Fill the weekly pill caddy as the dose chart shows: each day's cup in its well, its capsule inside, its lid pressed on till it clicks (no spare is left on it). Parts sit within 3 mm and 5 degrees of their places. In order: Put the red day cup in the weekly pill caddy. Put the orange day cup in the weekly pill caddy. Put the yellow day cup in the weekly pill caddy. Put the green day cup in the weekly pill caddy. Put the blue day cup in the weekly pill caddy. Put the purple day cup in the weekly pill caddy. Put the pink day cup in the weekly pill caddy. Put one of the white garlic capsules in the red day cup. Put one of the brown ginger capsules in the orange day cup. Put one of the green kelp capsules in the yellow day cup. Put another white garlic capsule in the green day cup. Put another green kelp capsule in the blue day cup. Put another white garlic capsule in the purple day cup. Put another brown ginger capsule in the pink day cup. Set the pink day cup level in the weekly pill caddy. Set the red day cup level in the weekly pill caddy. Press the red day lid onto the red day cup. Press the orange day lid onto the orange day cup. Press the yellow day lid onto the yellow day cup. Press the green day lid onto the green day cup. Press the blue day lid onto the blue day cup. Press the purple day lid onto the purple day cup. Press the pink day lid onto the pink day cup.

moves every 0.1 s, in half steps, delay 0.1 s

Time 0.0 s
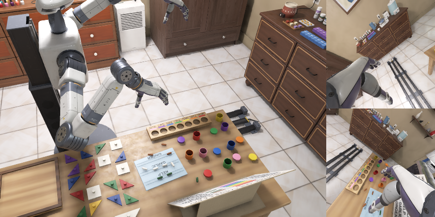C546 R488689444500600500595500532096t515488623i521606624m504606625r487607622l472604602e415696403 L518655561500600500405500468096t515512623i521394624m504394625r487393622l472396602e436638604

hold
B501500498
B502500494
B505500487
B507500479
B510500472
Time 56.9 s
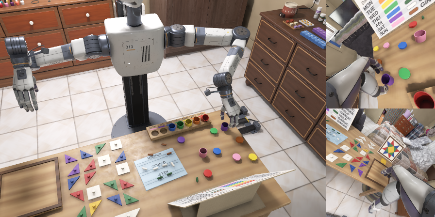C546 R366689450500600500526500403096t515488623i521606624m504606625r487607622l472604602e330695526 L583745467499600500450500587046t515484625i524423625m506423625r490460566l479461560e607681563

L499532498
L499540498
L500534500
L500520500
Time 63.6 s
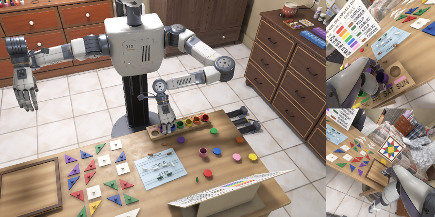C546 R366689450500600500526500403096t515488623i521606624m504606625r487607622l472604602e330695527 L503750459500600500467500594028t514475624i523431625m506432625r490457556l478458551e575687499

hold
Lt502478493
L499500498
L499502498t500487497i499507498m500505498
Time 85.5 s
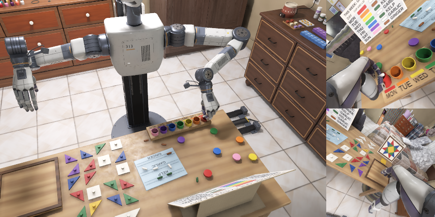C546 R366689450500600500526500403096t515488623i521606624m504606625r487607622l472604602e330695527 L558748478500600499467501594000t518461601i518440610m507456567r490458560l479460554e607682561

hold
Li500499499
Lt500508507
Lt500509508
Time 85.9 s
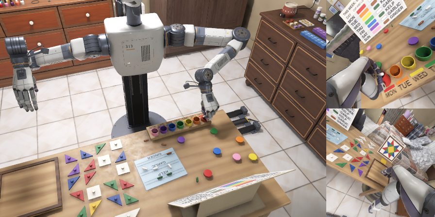C546 R366689450500600500526500403096t515488623i521606624m504606625r487607622l472604602e330695527 L558748478500600499467501594000t518462599i518438608m506456567r490458560l479460554e607682561

Lt500511508
Lt500512508
Lt499513509
L500516504t499513509
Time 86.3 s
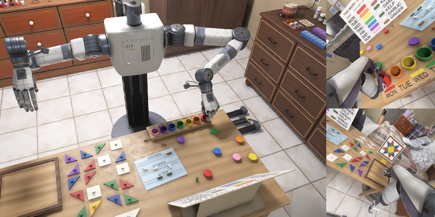C546 R366689450500600500526500403096t515488623i521606624m504606625r487607622l472604602e330695527 L558748477500600499467501594002t518464600i518438608m506456567r490458560l479460554e607682561

L495508498t499514509
L485496490t499514509
L463494468500498500500t500514508
L442496445
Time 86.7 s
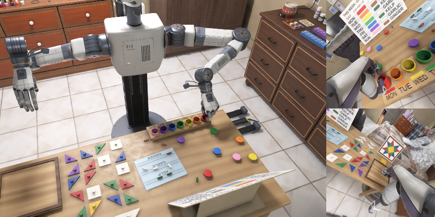C546 R367689450500600500526500403096t515488623i521606624m504606625r487607622l472604602e330695527 L556746475500600500467500594011t516472607i518438608m506456567r490458560l479460554e606681556

L424500425500496500500t502507503
L419500414t501497499i500499500m500500501r500500501l500500501
L416500413500496500500t500491497m500501504r500501503l500501502e446500363
L416498413t500491497m500501505r500501505l501502503
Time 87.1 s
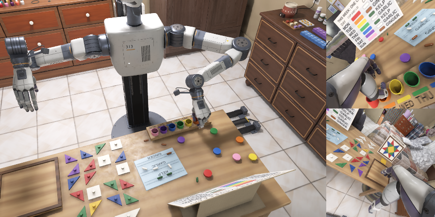C546 R366689450500600500526500403096t515488623i521606624m504606625r487607622l472604602e330695527 L541746460500600500465500594012t518474608i518437608m506456569r490459561l478460555e600683531

L416498413499496498500m500500504r500502503
L416498413i500501499m500500503r500500502l500500502
L421500417500496500500r500500502
L425500422l500500501
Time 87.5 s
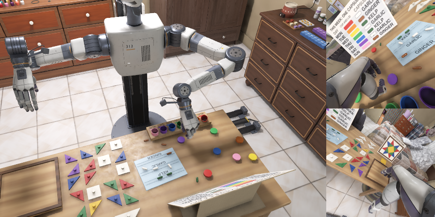C546 R366689450500600500526500403096t515488623i521606624m504606625r487607622l472604602e330695527 L526746443500600500463500593006t518468607i518437608m507457574r491460565l479461558e587683510

L432506432498498501500l500500501
L442512440497498499500
L459522456l500499501
L473530471
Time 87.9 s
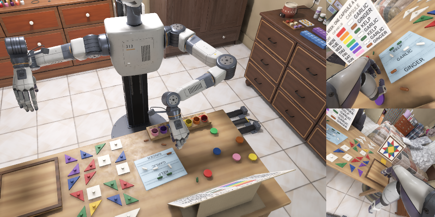C546 R366689450500600500526500403096t515488623i521606624m504606625r487607622l472604602e330695527 L515748431500600500461500592006t518468607i518437608m507457574r491460566l479461559e575685499

L489534488
L495530496
L500518500
hold
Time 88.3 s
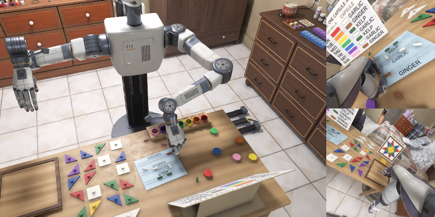C546 R366689450500600500526500403096t515488623i521606624m504606625r487607622l472604602e330695527 L513753429500600500461500592006t518468607i518437608m507457574r491460566l479461560e572688497

hold
hold
L491512491500498500500t500499500
L484524482t500495498i501505498m500500499r500500499l500500499
L484532482500496500500t499498500i500503500m500500501r499500500l501500500
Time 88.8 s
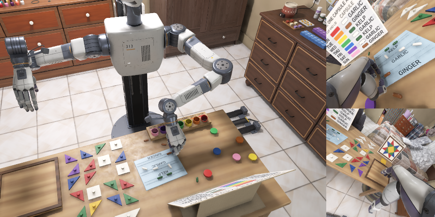C546 R366689450500600500526500403096t515488623i521606624m504606625r487607622l472604602e330695527 L512755428500600499461501592006t518468607i518438608m507457574r491460566l479461560e570690496

L492530489t500494497i501505498m500500499r500500499l500500499
L498518496t500501501i500499501m500500501r500500501l500500501
L500508500t501497498i501504498m500500499r500500499l500500499
Lt501496499i501506498m500500497r500500497l501500497
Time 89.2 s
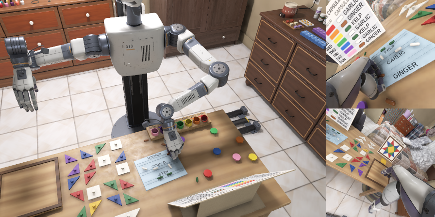C546 R366689450500600500526500403096t515488623i521606624m504606625r487607622l472604602e330695527 L511759426500600499459501591000t518464604i519441607m507457574r490460566l478461559e568692495

Lt501497499i501505498
Lt500499501i500503500m500500497r500500497
Lt500503502i499499501m500500497r500500497l500500498
L500504500r500499498l500499498
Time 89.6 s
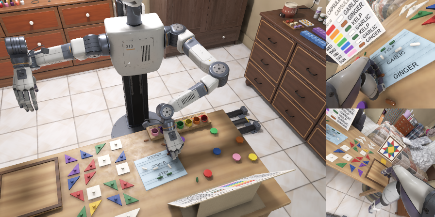C546 R366689450500600500526500403096t515488623i521606624m504606625r487607622l472604602e330695527 L511759426500600499459501591000t518463604i519443607m507457570r490460562l479461556e568692495

Lt500503502m500500501r500499501l500500501
Lm500500503r500500503
Ll500501503
Lm500499502
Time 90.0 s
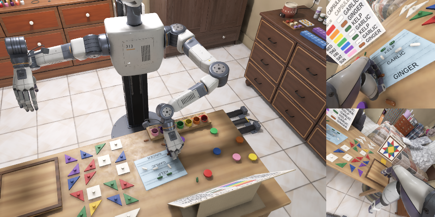C546 R366689450500600500526500403096t515488623i521606624m504606625r487607622l472604602e330695527 L511759426500600499459501591000t518464604i518442607m507457571r491460563l479461557e568692495

Lr499500501
Lt500501502i500501500
Lt500500501i500502499m500500499r500500499l500499499
L501502502m500500498r500499498l500499498
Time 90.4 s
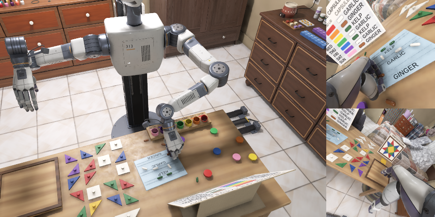C546 R366689450500600500526500403096t515488623i521606624m504606625r487607622l472604602e330695527 L511759426500600499459501591000t518464605i518442607m507456572r490460564l479461558e568692495

L501488502t500500501i500502499m500500497r500499497
L502468504m500500497l501500498
L508444511500502500500t500499500r500500498
L517432525t500498499
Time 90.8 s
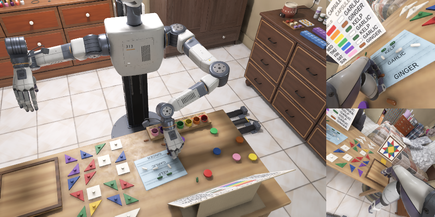C546 R366689450500600500526500403096t515488623i521606624m504606625r487607622l472604602e330695527 L511755426500600499459501591000t518465606i519443607m507456568r490459561l479460555e570689495

L536442542500504500500i500502500
L549464558l500499499
L558486571503504501500
L559496573t500498499
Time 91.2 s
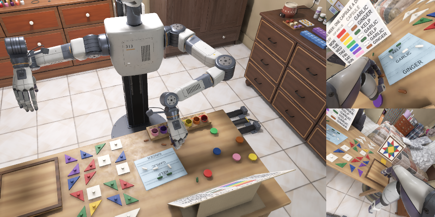C546 R366689450500600500526500403096t515488623i521606624m504606625r487607622l472604602e330695527 L518746435500600499461501592000t517464605i518443608m507456568r490459560l479460554e580684504

L559500573502504499500
L559500573m500500499
L560502575500504500500
L559500573
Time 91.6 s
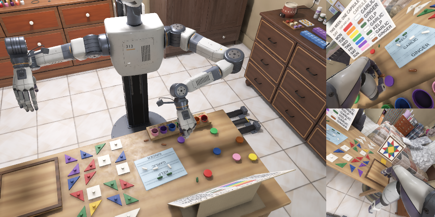C546 R366689450500600500526500403096t515488623i521606624m504606625r487607622l472604602e330695527 L529745450500600500463501593000t517464605i518443608m507456567r490459560l478459554e592683517

L560502575
L559500573502504499500
L555504570
L552506565
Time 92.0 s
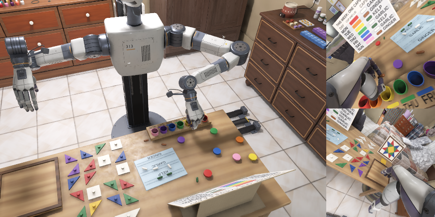C546 R366689450500600500526500403096t515488623i521606624m504606625r487607622l472604602e330695527 L540745464500600499465501594000t517464605i518443608m507456567r490459560l478459554e601683535

L543512552500502500500
L532518540
L518522522
L508522511
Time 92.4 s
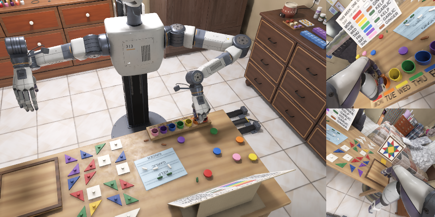C546 R366689450500600500526500403096t515488623i521606624m504606625r487607622l472604602e330695527 L547748473500600499466501594000t517464605i518443608m507456567r490459560l478459554e605683547

L503514501
hold
L500506500503500501500
hold
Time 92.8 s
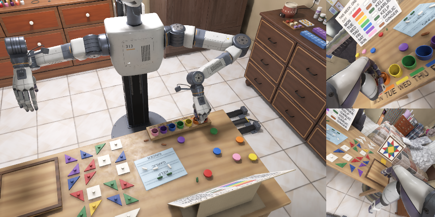C546 R366689450500600500526500403096t515488623i521606624m504606625r487607622l472604602e330695527 L548750474500600499466501594000t517464605i519443607m507456567r490459560l479459554e605684547

hold
hold
L500500500500500500500
hold
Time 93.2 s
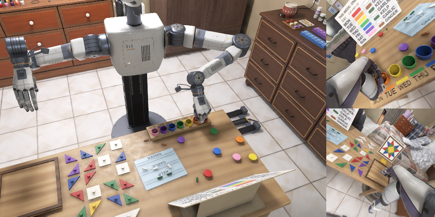C546 R366689450500600500526500403096t515488623i521606624m504606625r487607622l472604602e330695527 L548750474500600500467500594000t517464605i519443607m507456567r490459560l478459554e605684548

hold
hold
L500500500
hold
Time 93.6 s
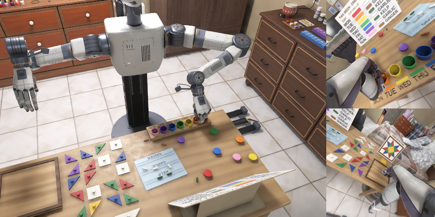C546 R366689450500600500526500403096t515488623i521606624m504606625r487607622l472604602e330695527 L548749474500600499467501594000t517464605i519443607m507456567r490459560l478459554e605684548

hold
hold
hold
L500502500i500501500
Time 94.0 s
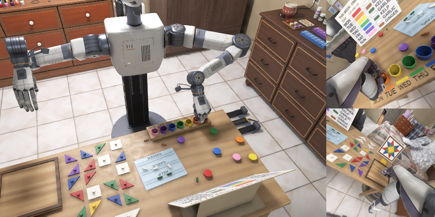C546 R366689450500600500526500403096t515488623i521606624m504606625r487607622l472604602e330695527 L548749474500600500467500594000t517464605i519443607m507456567r490459560l479459554e605684548

L500506500t500501500i500501500
Lt500502500i500498500
Lt500504500i499496500
hold
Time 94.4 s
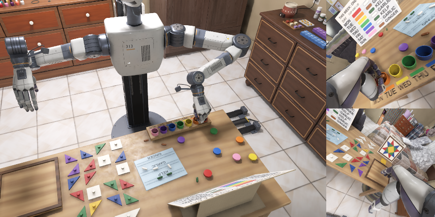C546 R366689450500600500526500403096t515488623i521606624m504606625r487607622l472604602e330695527 L548750474500600499467501594001t517466605i519443607m507456567r490459560l478459554e605684548

hold
Li499497501
hold
Li499497502
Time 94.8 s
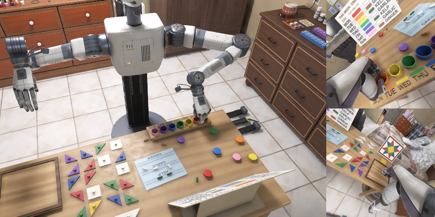C546 R366689450500600500526500403096t515488623i521606624m504606625r487607622l472604602e330695527 L548750474500600499467501594005t517468605i518440606m507456567r490459560l478459554e605684548

hold
L497496495t500501501
L491482482
L478476458
